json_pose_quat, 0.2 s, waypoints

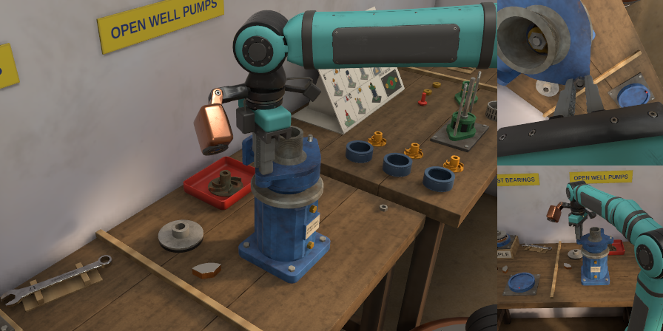R 553 24 999, 0 0 -100, -67 74 0, 16. Camera 348 779 1480, 25 -81 -53, -96 -29 -1
{"arm": {"position": [0.553, 0.024, 0.999], "rotation": [0.001, 0.361, -0.933, -0.001], "gripper": 0.016}}

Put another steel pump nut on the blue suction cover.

{"arm": {"position": [0.553, 0.023, 0.998], "rotation": [0.001, 0.072, -0.997, -0.001], "gripper": 0.000}}
